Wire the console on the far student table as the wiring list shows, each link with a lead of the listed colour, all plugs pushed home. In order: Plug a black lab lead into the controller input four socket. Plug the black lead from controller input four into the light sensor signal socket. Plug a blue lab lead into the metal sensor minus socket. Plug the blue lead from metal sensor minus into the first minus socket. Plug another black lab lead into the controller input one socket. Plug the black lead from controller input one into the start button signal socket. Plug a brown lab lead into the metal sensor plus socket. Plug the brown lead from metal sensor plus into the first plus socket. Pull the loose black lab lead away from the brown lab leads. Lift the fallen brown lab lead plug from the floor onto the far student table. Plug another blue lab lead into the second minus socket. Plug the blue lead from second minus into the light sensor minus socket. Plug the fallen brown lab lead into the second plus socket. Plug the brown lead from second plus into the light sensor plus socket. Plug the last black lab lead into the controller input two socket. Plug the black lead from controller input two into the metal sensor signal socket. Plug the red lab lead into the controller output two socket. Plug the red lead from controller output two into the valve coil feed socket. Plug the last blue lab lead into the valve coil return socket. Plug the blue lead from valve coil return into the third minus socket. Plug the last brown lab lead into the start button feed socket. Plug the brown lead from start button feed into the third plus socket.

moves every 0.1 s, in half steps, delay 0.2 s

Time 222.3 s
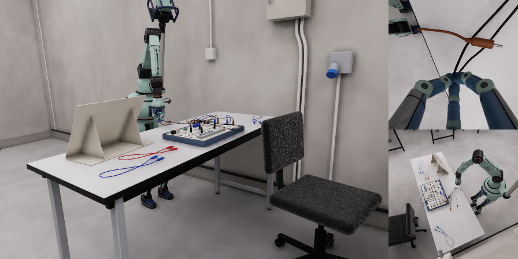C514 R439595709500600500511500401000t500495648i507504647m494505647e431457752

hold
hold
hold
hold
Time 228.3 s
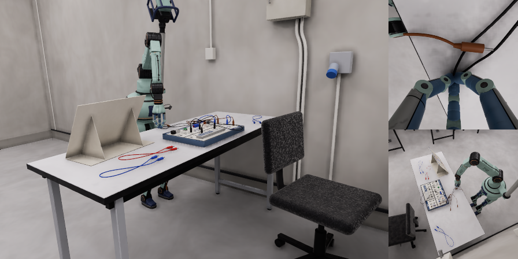C514 R440606708500600500511500401000t500495648i507504647m494505647e432465746

hold
hold
hold
hold
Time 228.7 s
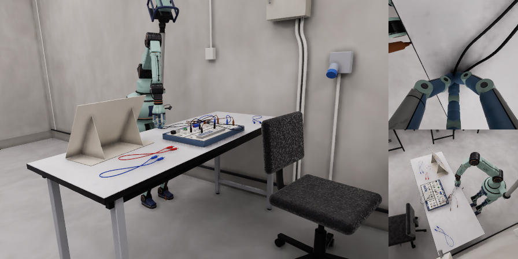C514 R440606708501600500511500401000t500495648i507504647m494505647e433465746

hold
hold
hold
hold
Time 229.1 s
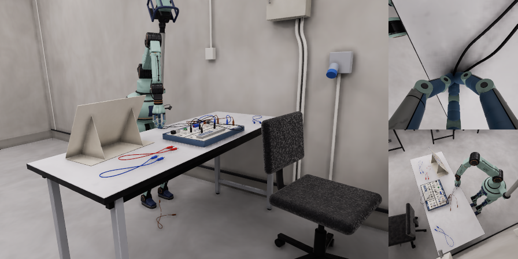C514 R440606708501600500511500401000t500495648i507504647m494505647e433465746

hold
hold
hold
hold
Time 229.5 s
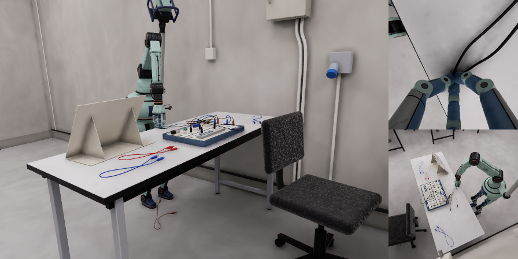C514 R440606708501600500511500401000t500495648i507504647m494505647e433465746

hold
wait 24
R496496495
R492488489
R485482477500504500500
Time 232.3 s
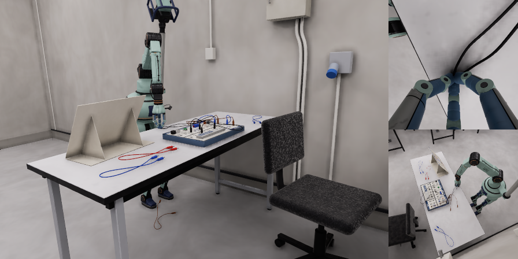C514 R440606708501600500511500401000t500495648i507504647m494505647e433465746

R480478469500508500500
R475482462500510500500
R472486454500510500500
R468492452500510500500
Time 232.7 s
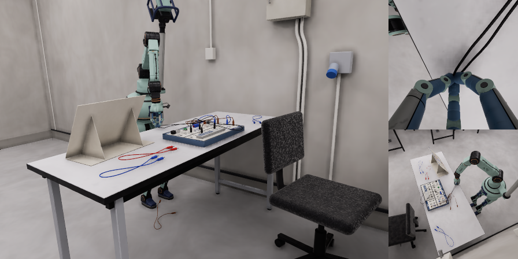C514 R436602703501600500507500400000t500495648i507504647m494505647e430464746

R470494453500508500500
R470498453499508502500
R472500454499510502500
R474500459500510500500
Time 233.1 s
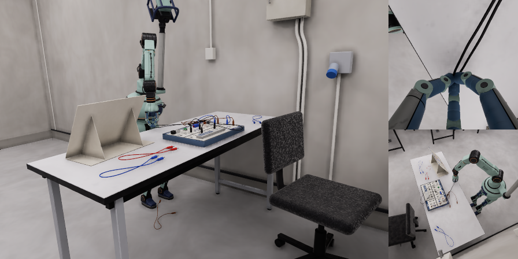C514 R430600692501600500500500400000t500495648i507504647m494505647e425466743

R478502468500508500500
R487500482
R497500494
hold
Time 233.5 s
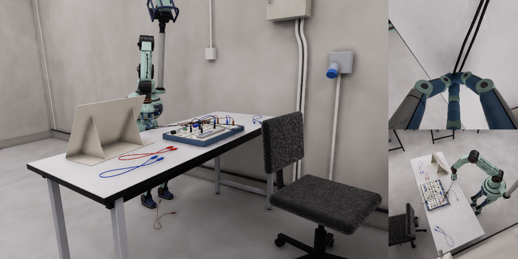C514 R424600685501600500494501400000t500495648i507504647m494505647e421470739

hold
hold
R489500487
R479498476
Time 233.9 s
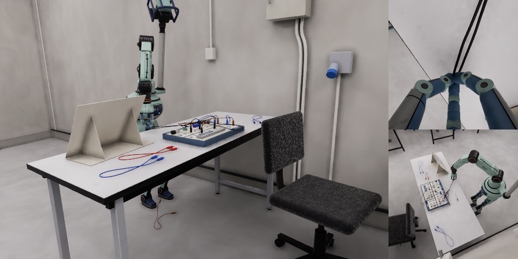C514 R424600684500600500494500400000t500495648i507504647m494505647e421470739

R474498468
R474498468500502500500
R474498471
R474498471
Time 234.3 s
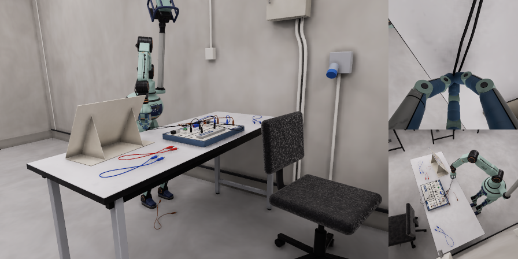C514 R420599679501600500494500400000t500495648i507504647m494505647e419472738

R474498468
R475498469
R474498471
R476498472
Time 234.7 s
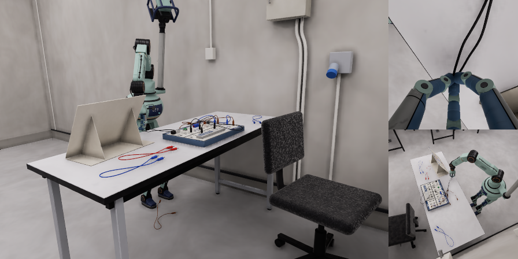C514 R414599673500600500493501400000t500495648i507504647m494505647e415476735

R486500484
hold
R500500500
hold
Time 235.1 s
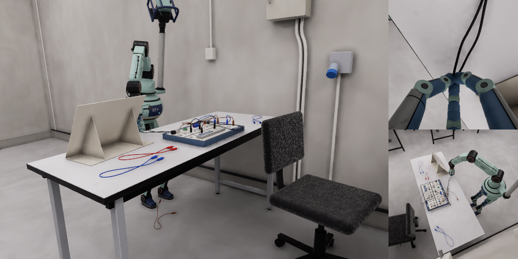C514 R410599668501600500493500400000t500495648i507504647m494505647e412479733

hold
hold
hold
hold
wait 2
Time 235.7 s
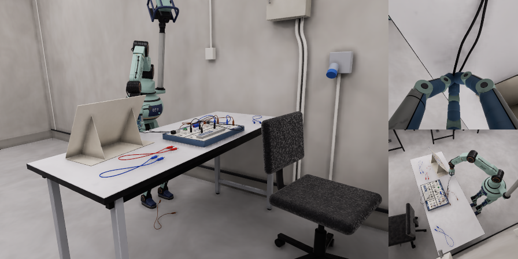C514 R410599668500600500493500400000t500495648i507504647m494505647e412479733

hold
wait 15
R490480502
R478462502
R473452504
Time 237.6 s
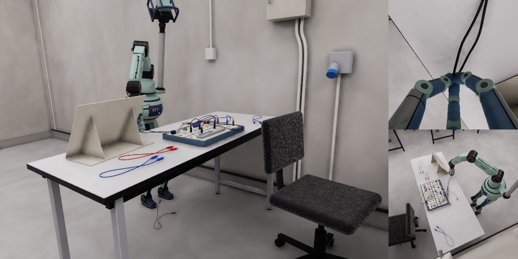C514 R410599668500600500493500400000t500495648i507504647m494505647e412479733

R475454505
R476454503
R476456503
R475456505
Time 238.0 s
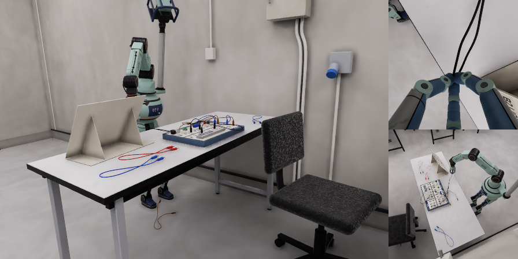C514 R405589669500600500493500400000t500495648i507504647m494505647e410472736

R475454505
R475454505
R476454503
R476454503
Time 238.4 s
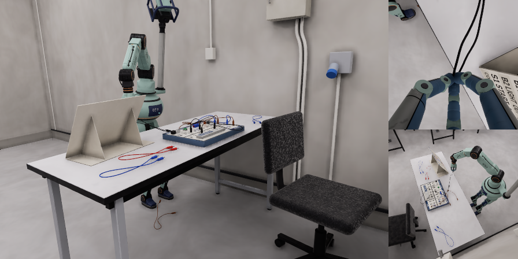C514 R400580670500600500493500400000t500495648i507504647m494505647e407466740

R481462502
R513498496
R547536488
R565552484
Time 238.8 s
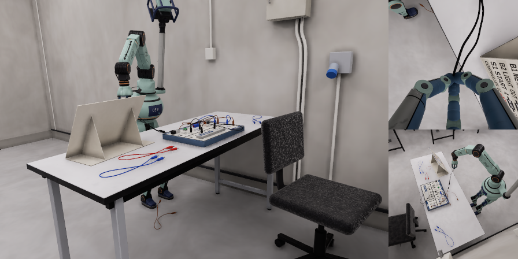C514 R395570671500600500493500400000t500495648i507504647m494505647e405461743

R567554483
R566554485
R566552485
R566552485
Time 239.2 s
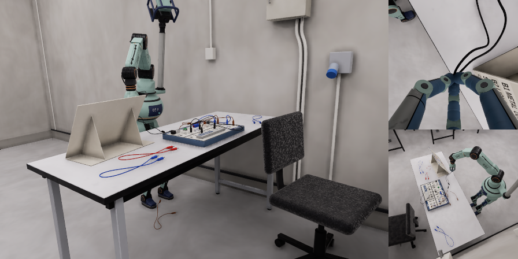C514 R407579668500600501493501400000t500495648i507504647m494505647e411468739

R566554485
R565554484
R565554484
R564554486
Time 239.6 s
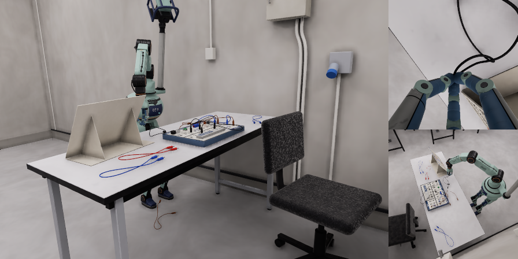C514 R421591664500600501493501400000t500495648i507504647m494505647e418478734

R561550487
R538530492
hold
hold
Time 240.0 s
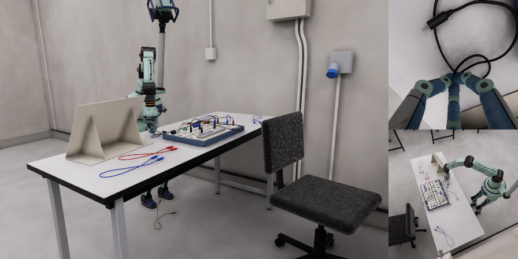C514 R435602661500600501493501400000t500495648i507504647m494505647e425490731

R498500499
R501500498
hold
hold
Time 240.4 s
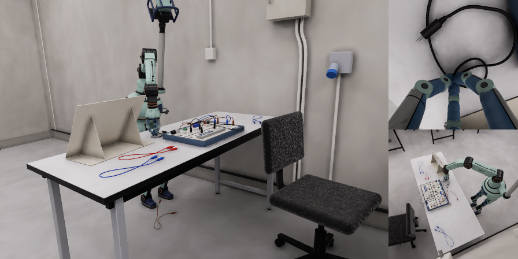C514 R437604661500600500493500400000t500495648i507504647m494505647e426492731

hold
hold
hold
hold
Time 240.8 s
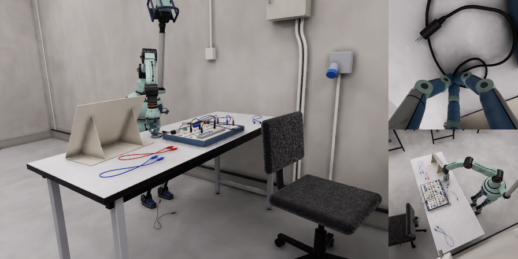C514 R437604660501600500493500400000t500495648i507504647m494505647e426492731

hold
hold
hold
hold
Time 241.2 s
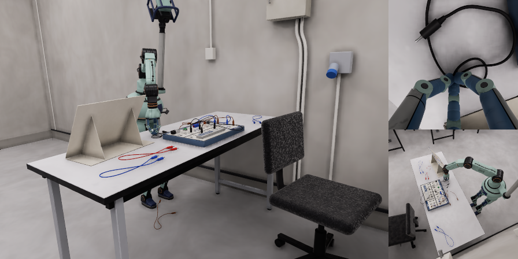C514 R437604660501600500493500400000t500495648i507504647m494505647e426492731

hold
hold
hold
hold
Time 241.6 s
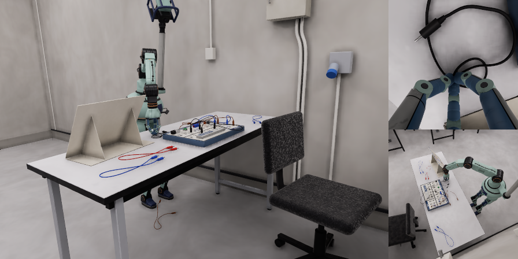C514 R437604660501600500493500400000t500495648i507504647m494505647e426492731

hold
hold
hold
hold
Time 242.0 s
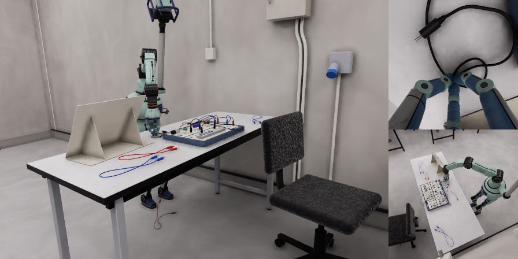C514 R437604660501600500493500400000t500495648i507504647m494505647e426492731

hold
hold
hold
hold
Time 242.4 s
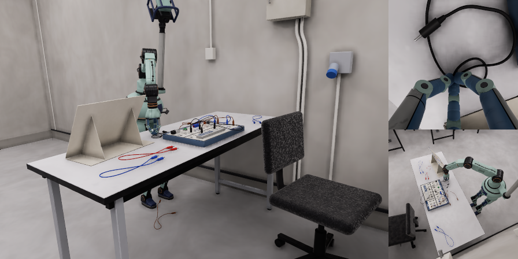C514 R437604660501600500493500400000t500495648i507504647m494505647e426492731

hold
Rt500510494i488493492m511492492
Rt500502497i495497496m504497496
Rt500492499i504503499m495502499
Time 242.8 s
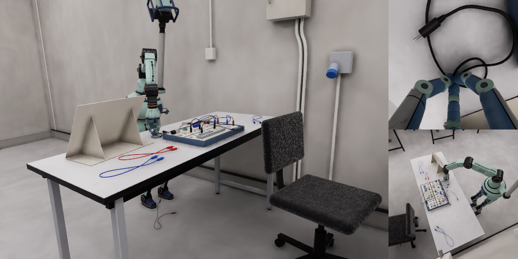C514 R437604660501600500493500400000t500495648i507504647m494505647e426492731

Rt500488499i507505499m491504499
Rt500488500i507505500m490505501
Rt500492500i506504500
Rt500498500i503502501m497501501
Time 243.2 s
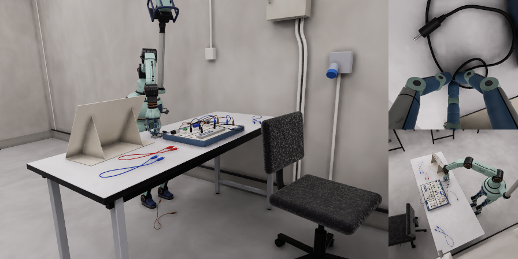C514 R437604660501600500493500400010t500486647i511507646m490506646e426492731

Ri501500500
hold
Rt500501500
Ri499500500
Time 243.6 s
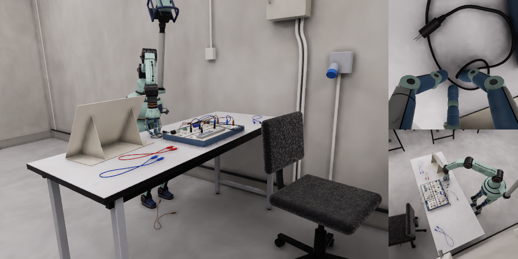C514 R437604660501600500493500400020t500482647i516509647m485509647e426492731

hold
hold
hold
R500496500
